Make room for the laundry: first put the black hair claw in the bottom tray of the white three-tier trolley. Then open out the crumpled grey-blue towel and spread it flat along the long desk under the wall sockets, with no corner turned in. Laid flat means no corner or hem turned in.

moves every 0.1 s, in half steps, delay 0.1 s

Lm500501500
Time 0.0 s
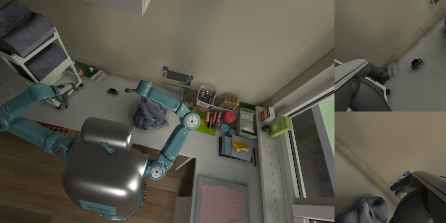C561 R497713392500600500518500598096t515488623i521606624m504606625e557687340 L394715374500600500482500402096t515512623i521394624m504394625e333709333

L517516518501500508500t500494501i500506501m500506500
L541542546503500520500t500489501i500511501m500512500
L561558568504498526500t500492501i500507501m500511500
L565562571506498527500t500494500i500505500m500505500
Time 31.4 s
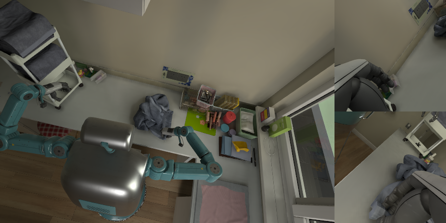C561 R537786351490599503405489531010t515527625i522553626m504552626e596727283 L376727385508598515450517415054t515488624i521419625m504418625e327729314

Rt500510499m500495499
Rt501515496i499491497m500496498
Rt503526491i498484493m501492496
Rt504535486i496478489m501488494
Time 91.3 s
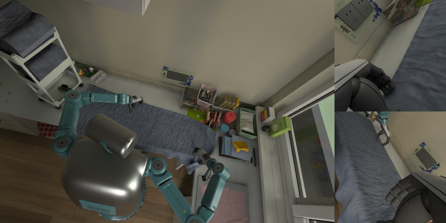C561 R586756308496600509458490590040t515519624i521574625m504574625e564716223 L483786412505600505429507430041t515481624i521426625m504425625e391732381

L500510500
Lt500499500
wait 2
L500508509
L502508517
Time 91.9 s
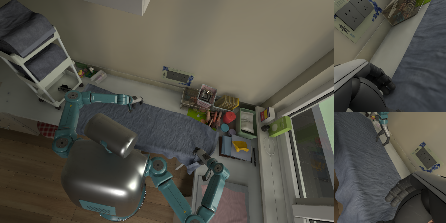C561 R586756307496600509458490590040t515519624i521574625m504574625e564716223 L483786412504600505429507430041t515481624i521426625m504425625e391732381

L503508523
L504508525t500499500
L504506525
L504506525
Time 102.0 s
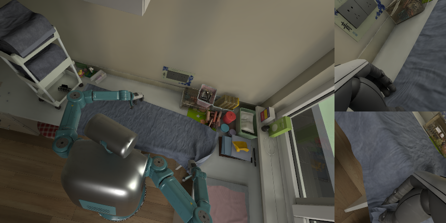C561 R585798296509598484497516599000t515535625i521551626m503547625e565702227 L484786419505600505429507430031t515476624i521431625m504430625e394733381

R494446494505470522500e480530476
R496450493505468522500
R501458490502468521500m502490495
R505468488499466519500
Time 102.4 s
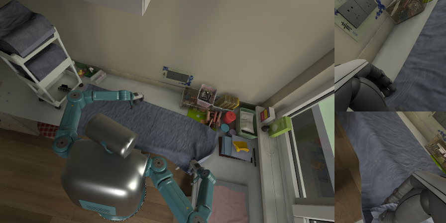C561 R584787295497599489475510596000t515535625i521551626m503547625e561707223 L484786419505600505429507430031t516476624i521431625m504430625e394733381

R508476489497466515500
R511482487496466514500m500490494
R513484486497466515500
R513484486495466516500
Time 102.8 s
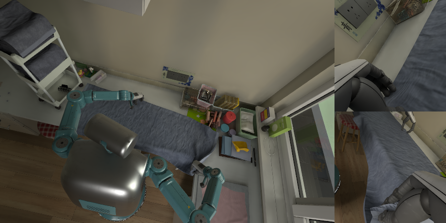C561 R585781292488598485450507587000t516535625i521551626m505547626e566710226 L484786419505600505429507430031t515476624i521431625m504430625e394733381

R513486486494466515500
R513486486496466514500
R513486486496466514500
R515488485494466515500
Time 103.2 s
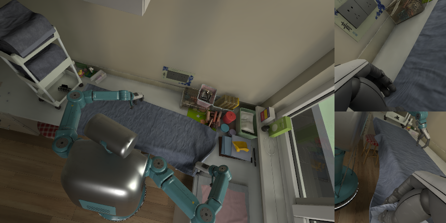C561 R588778288482596479430502571000t516535625i521551626m505547626e574711232 L484786419505600505429507430031t515476624i521431625m504430625e394733381

R516492487495466516500
R516494487497464515500
R517496486496464514500
R520500487496466514500
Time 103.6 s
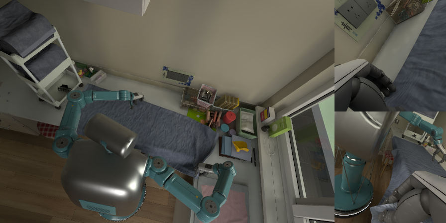C561 R591776285478593471414495550000t516535625i521551626m505547625e581713240 L484786419505600505429507430031t515476624i521431625m504430625e394733381

R520504487496466514500
R520506487496466514500
R522508486494466515500e526498547
R524510485496466514500e526490552
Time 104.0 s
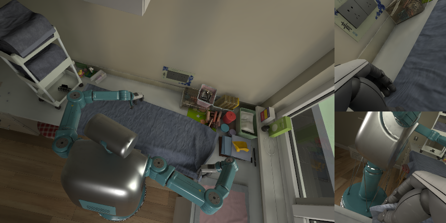C561 R595776281477590463405486527000t517535625i521551626m505546625e586715248 L484786419505600505429507430031t515476624i521431625m504430625e394733381

R522512486496466514500e522494549
R523510488496464514500e520496550
R523510488496464514500e519488556
R522510486496466514500e517486557
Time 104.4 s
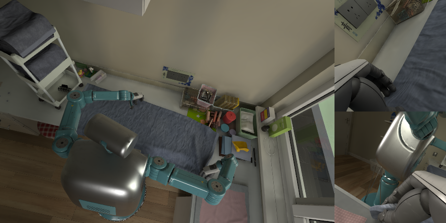C561 R601778278478586454403476503000t517535625i521551626m505546625e591714259 L484786419505600505429507430031t515476624i521431625m504430625e394733381

R522512486496468514500e513488554
R522512486496466514500e512494552
R523512483496466514500e511498549
R521512484496466514500e508502539
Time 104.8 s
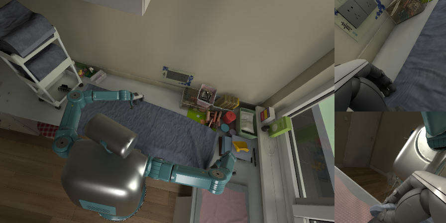C561 R606780275481583447408466480000t517535625i521551626m505546625e594711271 L484786419505600505429507430031t515476624i521431625m504430625e394733381

R520510487497470511500e505502529
R511506492497482506500e502502517
R504502498499494503500
hold
